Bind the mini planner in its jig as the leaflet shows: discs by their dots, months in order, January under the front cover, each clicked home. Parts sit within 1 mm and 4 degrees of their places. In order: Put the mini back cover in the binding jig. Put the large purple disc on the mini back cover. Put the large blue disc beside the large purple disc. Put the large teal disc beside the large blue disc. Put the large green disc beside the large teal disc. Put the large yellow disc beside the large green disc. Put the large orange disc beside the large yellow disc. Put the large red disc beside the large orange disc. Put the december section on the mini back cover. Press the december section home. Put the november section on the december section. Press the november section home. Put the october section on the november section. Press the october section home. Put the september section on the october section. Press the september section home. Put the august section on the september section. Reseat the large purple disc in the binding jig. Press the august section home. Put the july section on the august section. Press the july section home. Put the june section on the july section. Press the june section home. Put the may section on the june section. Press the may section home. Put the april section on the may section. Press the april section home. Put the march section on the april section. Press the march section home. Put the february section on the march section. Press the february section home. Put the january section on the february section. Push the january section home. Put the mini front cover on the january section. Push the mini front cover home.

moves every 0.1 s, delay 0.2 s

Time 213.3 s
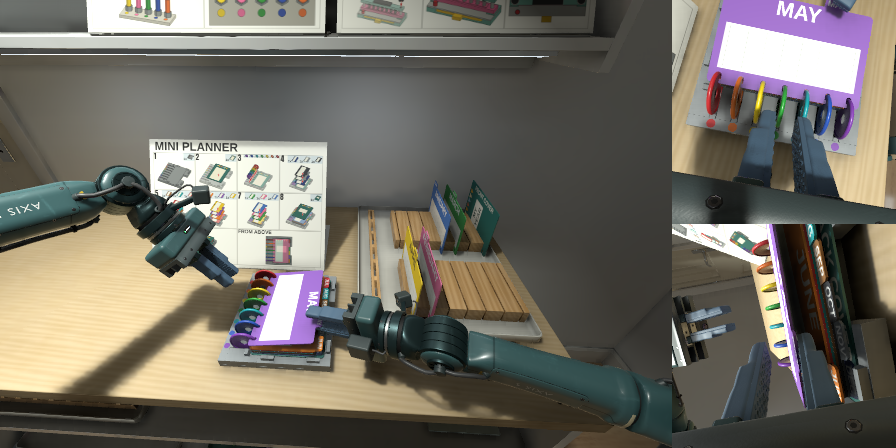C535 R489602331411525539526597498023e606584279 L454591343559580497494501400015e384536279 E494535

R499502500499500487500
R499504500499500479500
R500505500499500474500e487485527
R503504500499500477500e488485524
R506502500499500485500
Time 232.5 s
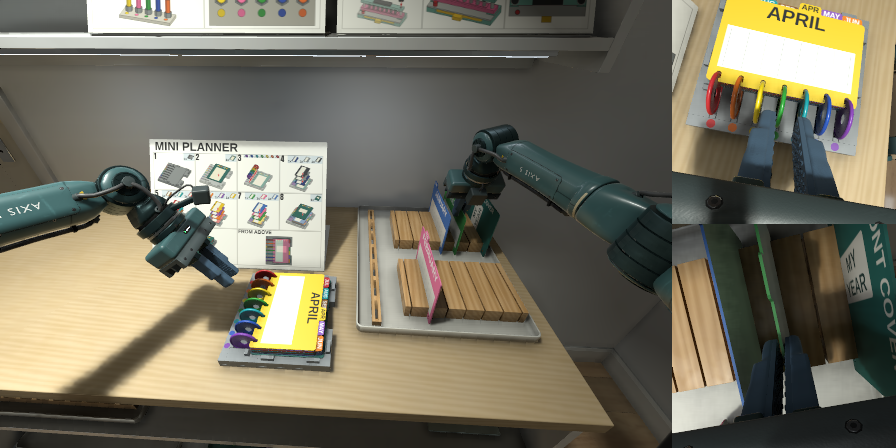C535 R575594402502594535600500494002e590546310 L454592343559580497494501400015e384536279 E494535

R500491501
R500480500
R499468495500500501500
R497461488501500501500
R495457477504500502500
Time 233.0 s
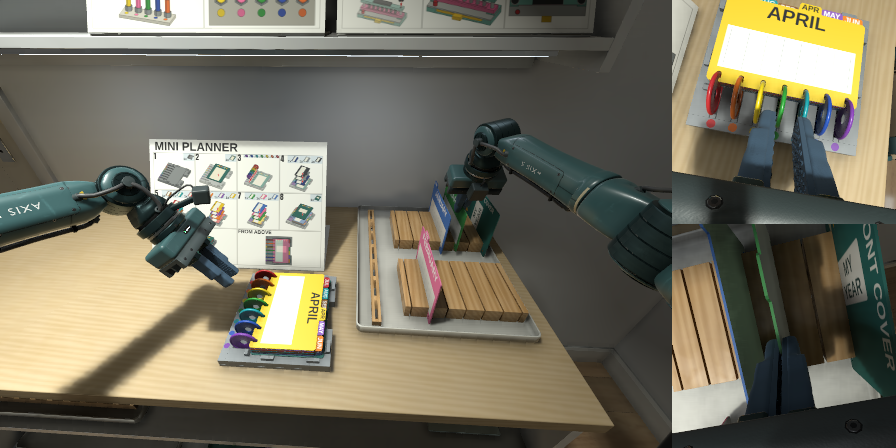C535 R575588402502594535600500493001e591543309 L454592343559580497494501400015e384536279 E494535

R494457466506500503500
R493457460506500504500
R490457459505500505500
R483463459504500508500
R474473460504500512500
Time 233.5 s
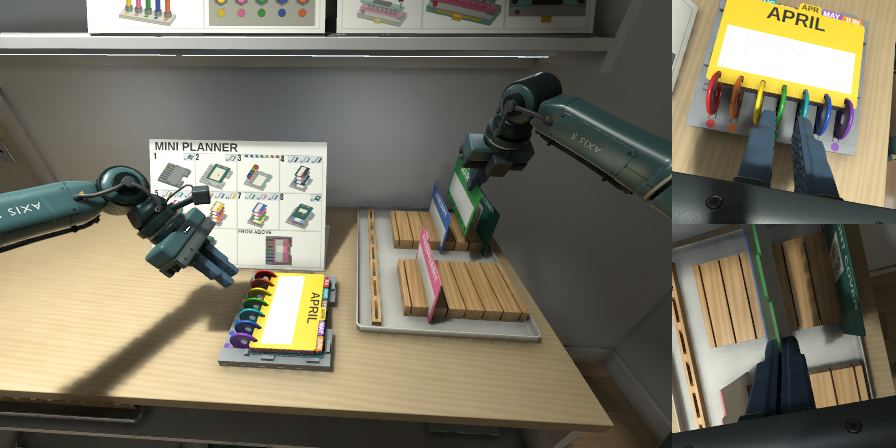C535 R572565386498590543600506494001e608538298 L454592343559580497494501400015e384536279 E494535

R465490466502499518500
R457505471499498523500
R453514475498498525500
R451517476498498525500
R450519476498498525500e509514487
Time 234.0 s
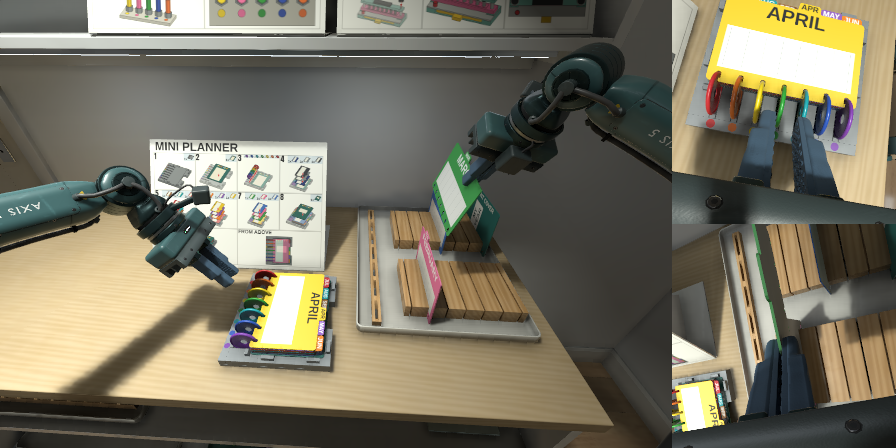C535 R555557367471583547593535496001e617541289 L454592343559580497494501400015e384536279 E494535

R450519476499497526500
R450519476499497526500
R451519476498498526500
R450520476498498525500
R450521477499498524500
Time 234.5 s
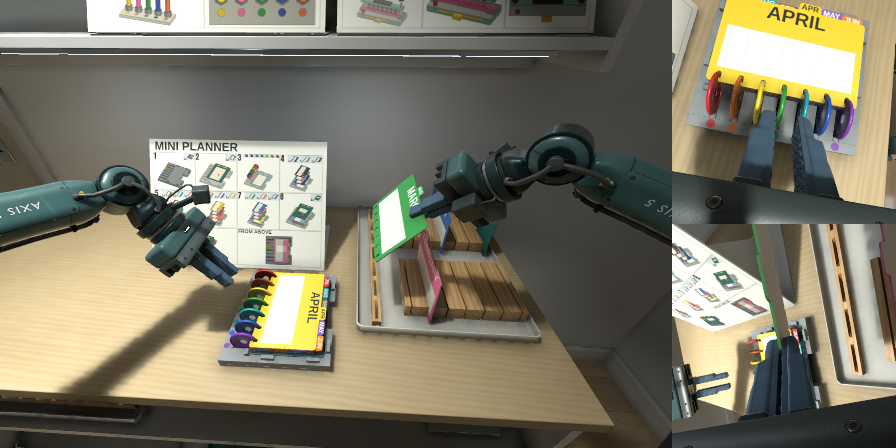C535 R528567354434562543567574498001e620550283 L454591343559580497494501400015e384536279 E494535

R453522478499498521500
R458524479500498517500
R463526480500499512500
R467527480500499508500
R469528482500500506500
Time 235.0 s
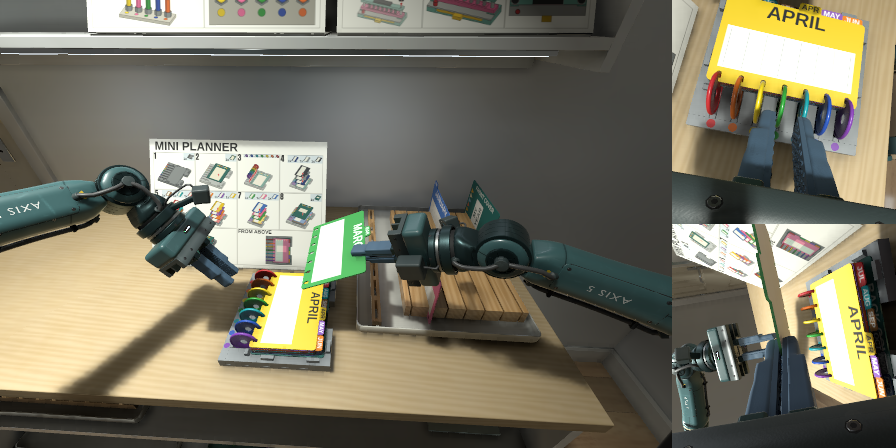C535 R503579342414533539535594498001e615566284 L454591343559580497494501400015e384536279 E494535

R472528484500500504500
R478522487500500503500
R484516490501500502500e487521494
R491509495
R497504498
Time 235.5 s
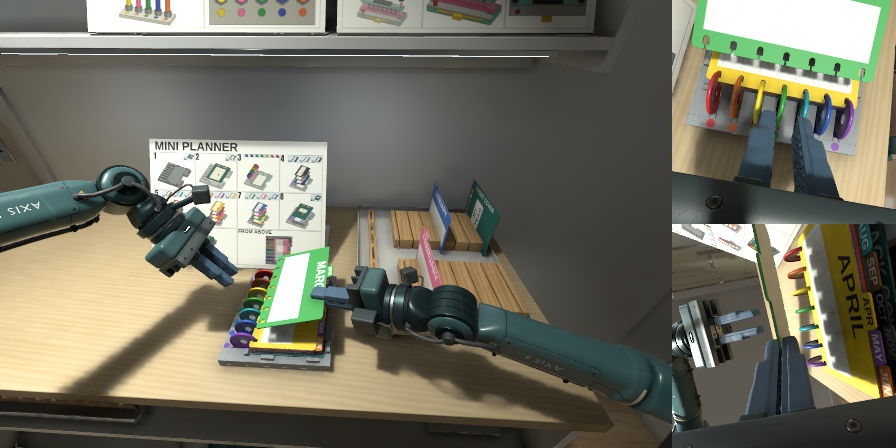C535 R489593334411525539526596498001e605584281 L454591343559580497494501400015e384536279 E494535

hold
R500500500
hold
hold
R499502500500500501500
R498505501500501501500
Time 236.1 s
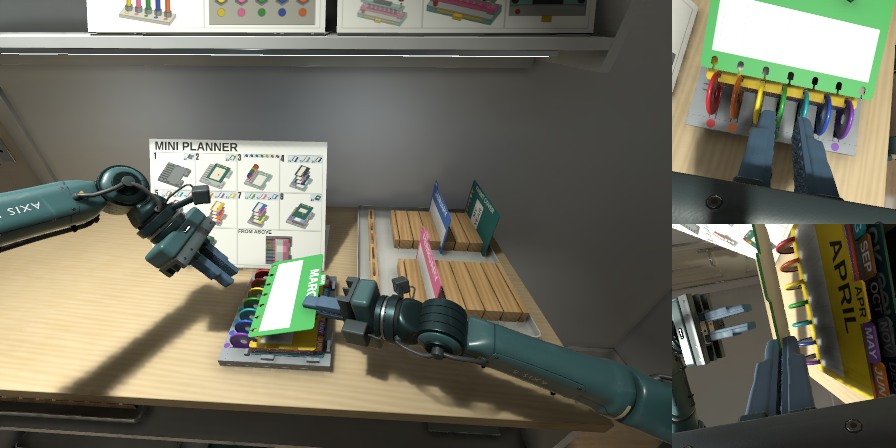C535 R487595333411525539526597498001e604585280 L454591343559580497494501400015e384536279 E494535

R498507501
R499507500
R500510500
R500512500
R500510500
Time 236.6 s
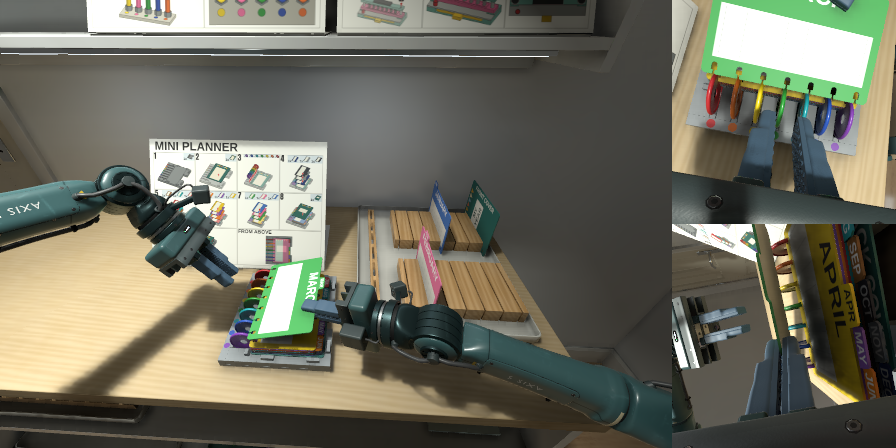C535 R486598333412524540526597498001e603587279 L454591343559580497494501400015e384536279 E494535

R499507500500500500522
hold
hold
hold
hold
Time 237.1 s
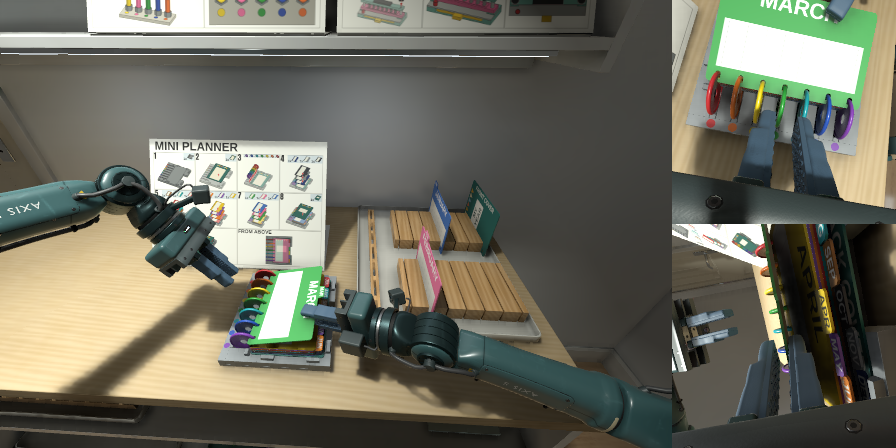C535 R486602333412524540526597498018e602588278 L454591343559580497494501400015e384536279 E494535

hold
hold
hold
R500500500500500498500
R500502500499500490500
R499503500499500482500e493494515
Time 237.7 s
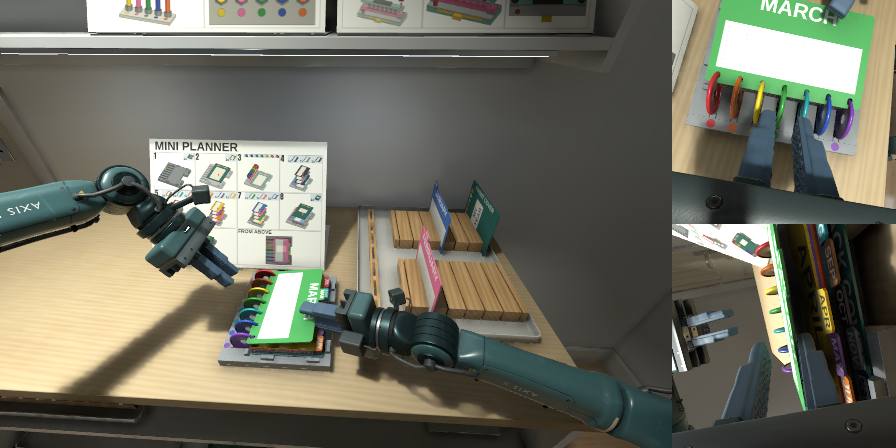C535 R486602333412527540529596498023e602588279 L454591343559580497494501400015e384536279 E494535

R499503501499500476500
R501504501498500474500
R504503499498500480500
R508502499499500489500
R511501499
